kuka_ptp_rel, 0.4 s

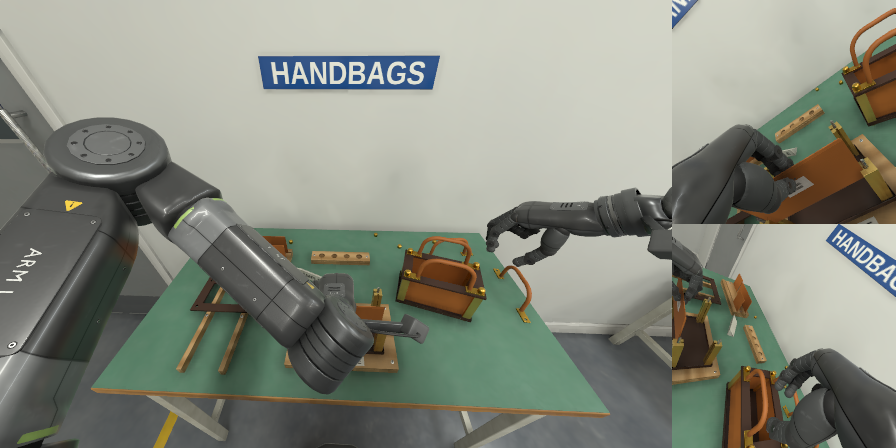R joints 132 84 -115 114 113 -56 -18, 418 -312 1102, 13 12 -98, 70 69 18, 31, tips 15 23 125, 24 70 126, 6 69 125, -10 40 66, -21 39 59. L joints 113 10 -111 134 54 -93 132, 350 2 991, 20 -1 -98, -98 -5 -20, 0, tips 15 -41 124, 24 -51 125, 6 -52 125, -10 -43 55, -22 -42 51. Torso joints 304. Base. Camera 94 1 1409, 79 4 -61, 4 -100 0

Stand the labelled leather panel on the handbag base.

R: PTP_REL {A1 1.08, A2 -0.06, A3 -0.95, A4 0.04, A5 0.10, A6 -0.02, A7 0.07}
L: PTP_REL {A1 -7.04, A2 -2.98, A3 -7.53, A4 -2.41, A5 -9.22, A6 -0.14, A7 4.35}
L: SET_middle({middle_x 0.2, middle_y -1.0, middle_z 1.0})
